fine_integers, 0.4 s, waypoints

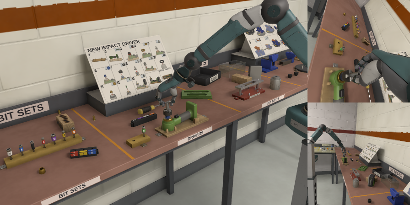R 487 -448 149, -11 -19 -98, 86 -51 0, 22, tips 15 29 124, 21 65 125, 4 66 125. Base. Camera 1047 657 690, -37 -84 -40, -90 42 -4
48658,-44786,14855,26170,14997,-2904,2177,1492,2864,12415,2133,6523,12485,362,6559,12513,0,0,0

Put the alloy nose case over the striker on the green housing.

48629,-44774,17703,26296,14900,-2819,6217,1493,524,12419,2134,8769,12489,361,8733,12512,-3,0,3
